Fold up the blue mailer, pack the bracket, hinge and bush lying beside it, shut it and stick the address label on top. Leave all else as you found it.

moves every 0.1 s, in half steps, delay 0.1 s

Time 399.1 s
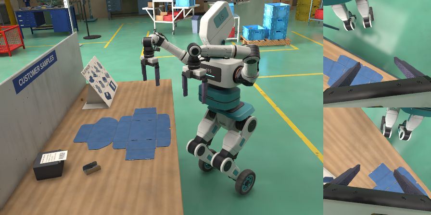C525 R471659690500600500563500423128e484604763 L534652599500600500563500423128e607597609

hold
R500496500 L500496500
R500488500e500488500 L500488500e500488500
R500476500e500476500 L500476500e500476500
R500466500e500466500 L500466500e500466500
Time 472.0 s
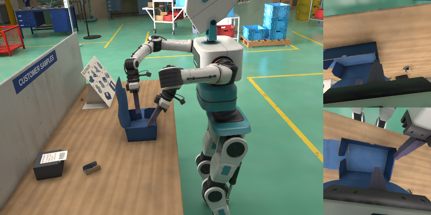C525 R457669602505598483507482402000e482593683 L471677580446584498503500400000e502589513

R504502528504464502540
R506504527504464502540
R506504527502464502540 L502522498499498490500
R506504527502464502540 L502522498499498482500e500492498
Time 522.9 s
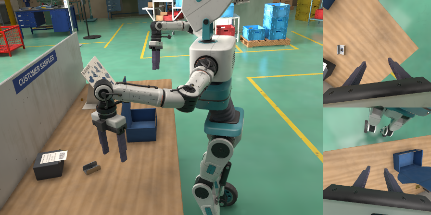C525 R482636692492597476469475408052e549583749 L444648474501600500579499439084e513602492

B501500489
R498500498 L502500496 B500500489
B500500474
R502500502 L498500502 B500500456
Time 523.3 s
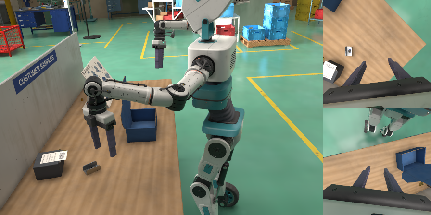C525 R486636696491597477464475410052e556583750 L435649481501600500575499434084e506602496

B500500444
L500498504 B500500440
L500500500 B500500442
B500500451
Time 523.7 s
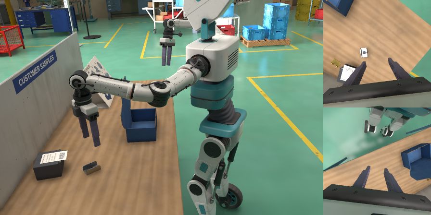C525 R499636709487597478450475417052e577583750 L415648504501600500564500423084e487602508

B500500465
B500500484
R498500498 L502500496
hold
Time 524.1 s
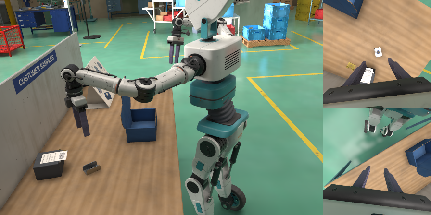C525 R510636717485597480441475423052e592583749 L404648522501600500555499417084e475602518

L500500498
hold
hold
hold
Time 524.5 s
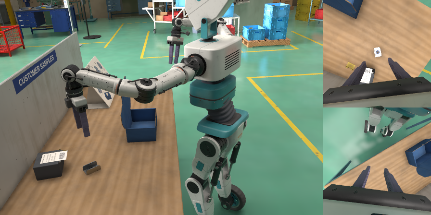C525 R509636716485597480442475423052e591583749 L404648521501600500555500417084e476602517

hold
R500506500e500506500 L500506500e500506500
R500518500e500518500 L500518500e500518500
R500534500e500534500 L500534500e500532500
R500546500e500542500 L500546500e502542498
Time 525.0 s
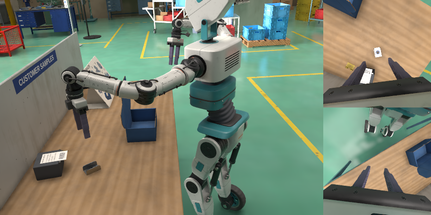C525 R509639716485597480442475423052e591584749 L404651521501600500555500417084e476604517

R500554500e502548502 L500554500e502546498
R500548500e500544500 L500548500e502542498
R500540500e500540500 L500538500e500540500
R500538500e500540500 L500538500e500540500
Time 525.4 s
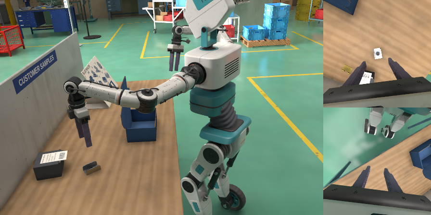C525 R509650716485597480441475423052e591594749 L404662521501600500555499417084e476613517

R500538500e500540500 L498538500e500540500
R500538500e500538500 L500538500e500540500
R500538500e500538500 L500538500e500540500
R500538500e500538500 L500538500e500540500
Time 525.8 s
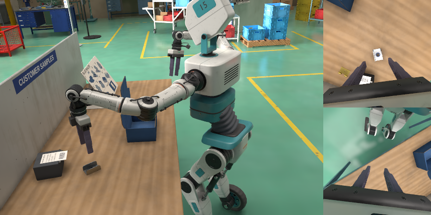C525 R509659716485597480441475423052e591603749 L404671521501600500555500417084e476622517

R500530500e498536500 L500532500e498538502
R500516500e498526498 L500518500e498528502
hold
hold
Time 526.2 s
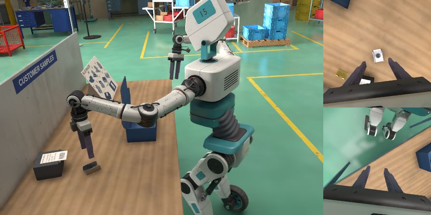C525 R509664716485597480442475423052e591611749 L404676521501600500555500417084e476630517

R500502500
hold
hold
L502544498500496500500
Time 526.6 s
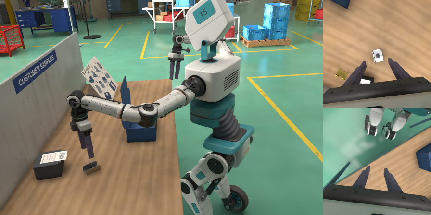C525 R509664716485597480442475423052e591611749 L404676521501600500555500417084e476630517

L502584496500494500500
L502592494500494500500
L502578498
L502558498
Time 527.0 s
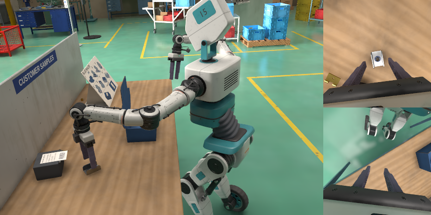C525 R509664716485597480442475423052e591611749 L405692520501600499558499419084e478632515

L500538500
L500520500
hold
hold
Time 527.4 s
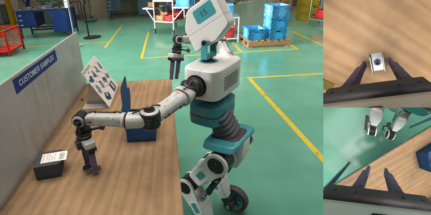C525 R509664716485597480442475423052e591611749 L405700520501600500558499419084e479633515

L500498500500500502460
L500500500500500502460
L500500500500500500460
L500500500500500498460
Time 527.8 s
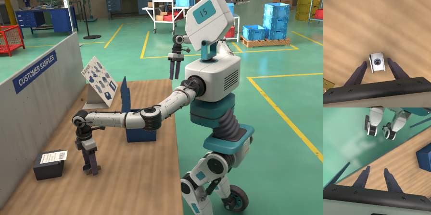C525 R509664716485597480442475423052e591611749 L405700520500600500558500419068e480633514

L500500500500500500460
L500500500500500500490
L500500500500500500490
L500500500500500500490
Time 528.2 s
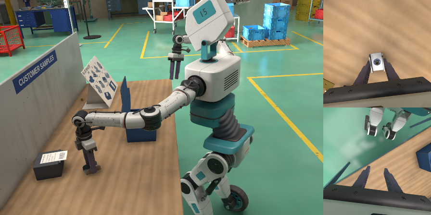C525 R509664716485597480442475423052e591611749 L405700520500600500558500419046e480633514

L500498500
L500482500
L500462500
L500444502
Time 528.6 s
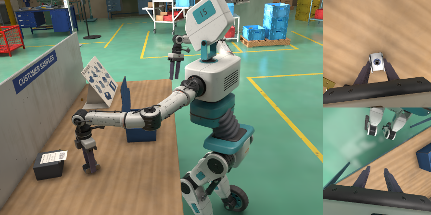C525 R509664716485597480441475423052e591611749 L405697520500600500559500419046e480633514

L498430502
L500424500
L500428500
L500456500
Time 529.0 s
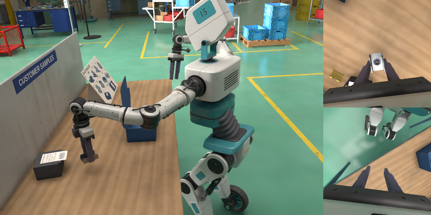C525 R509664716485597480441475423052e591611749 L405682520500600500558500419046e478631515

hold
hold
hold
L538504523510506503500
L579508545520512506500e572552456
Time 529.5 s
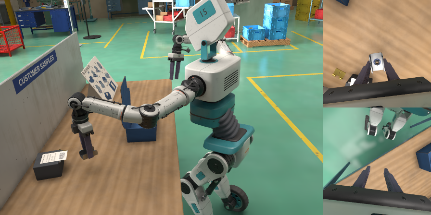C525 R509664716485597480442475423052e591611749 L405678520500600500559500419046e477631516

L596510550525514508500e590560453
L594510554526514506500e594536459
L594508554526514504500e597514464
L594506556526514506500e599500470
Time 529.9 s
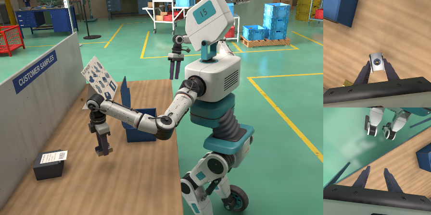C525 R509664716485597480441475423052e591611749 L423681531495599515550516415046e496641506

L594502556526514506500e600506478
L593498560524514506500e589520489
L589490565524514506500e578532498
L580482571522514506500e566534503
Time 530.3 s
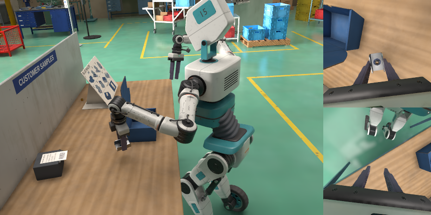C525 R509664716485597480442475423052e591611749 L443682543492594533540533415046e517643502

L568470576514514505500e538520503
L553462583504512504500e500504502
L537462587490512501500e456482496
L525468590478512498500e412456497
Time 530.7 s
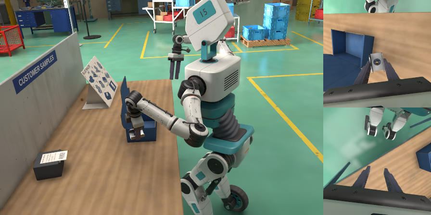C525 R509664716485597480441475423052e591611749 L458676559491590542530543415046e525647502

L513480589470508494500e373440508
L503494589466502493500e347434530
L497516586466500493500e341444553
L495540580468500495500
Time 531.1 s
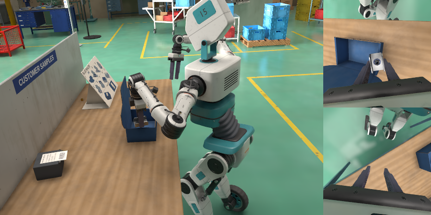C525 R509664716485597480442475423052e591611749 L461671579496598521526522406046e499635505

L495566562476500496500
L495582542484500497500
L496584522492500497500
L497576512
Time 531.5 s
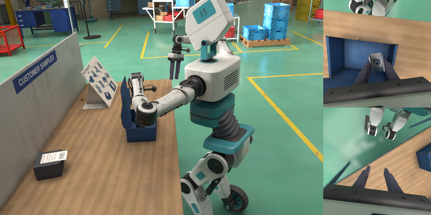C525 R509664716485597480441475423052e591611749 L460685593500600501526501404046e474629519

L498556504500500502500
L500538500500502502513
L500520500
L500506500
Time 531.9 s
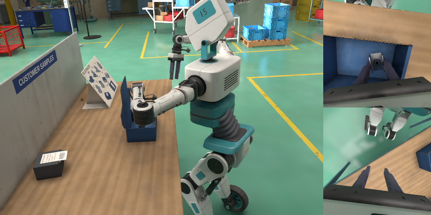C525 R509664716485597480442475423052e591611749 L460698594500600500526500403046e472630520

hold
hold
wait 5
L500500498
hold
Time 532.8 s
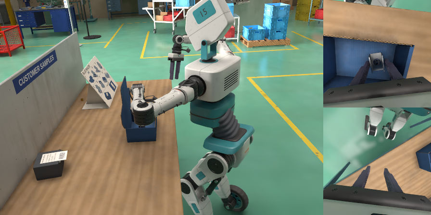C525 R509664716485597480441475423052e591611749 L460699594500600500525500403059e472630520

hold
hold
L500454500
L498410496500502500500
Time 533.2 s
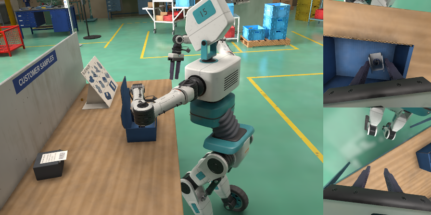C525 R509664716485597480441475423052e591611749 L460698594500600500525500403059e473630520

L497398484502508502500
L495406465504514504500
L493424441507520507500
L490446421509526509500e585520445
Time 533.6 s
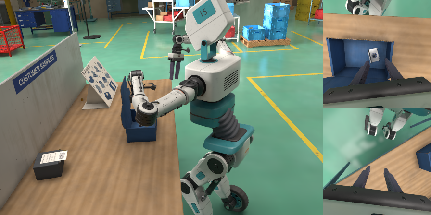C525 R509664716485597480442475423052e591611749 L459676589497600503518503402059e476629517

L487468409509530511500e603534442
L484484404509530511500e613532449
L478494402509530511500e620512458
L474500402507530513500e619492468
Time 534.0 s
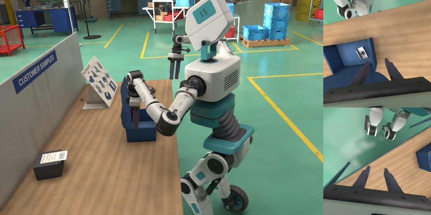C525 R509664716485597480442475423052e591611749 L456670568491599513496512401059e498634505

L464496405505532514500e588490483
L449492412505530516538
L429494430503526516500
L412496449499522514500
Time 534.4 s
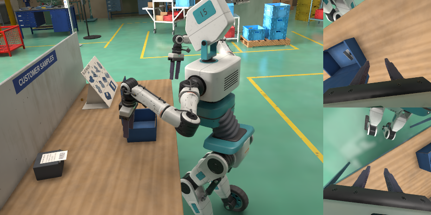C525 R509664716485597480442475423052e591611749 L448669550485597520475516405059e517634501

L400498474495514512500
L392500493495508510500
L391504507495504510500
L392506515495502508500e416492527
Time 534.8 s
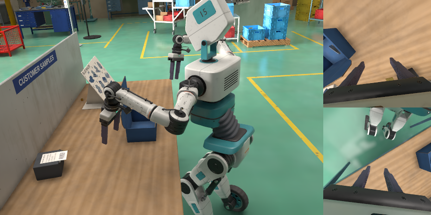C525 R509664716485597480442475423052e591611749 L424669543479595521462512408097e506632502

L394508521495500508500e415496533
L392510523495498508500
L394510525496498506500
L393512527496498506500
